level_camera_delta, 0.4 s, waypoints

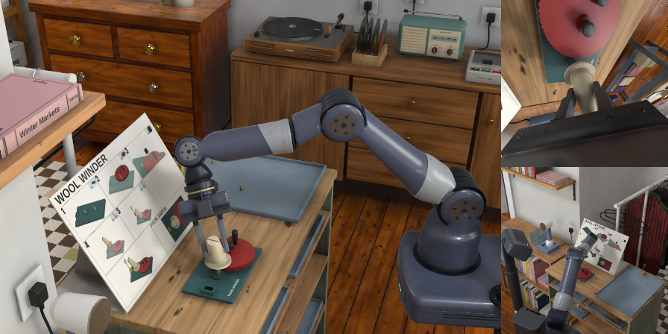R -86 946 1251, 24 84 -49, 97 -18 16, 35. Base. Camera 1039, 0 51 86, 100 1 0

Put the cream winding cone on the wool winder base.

R501500501499501499490 B500500500
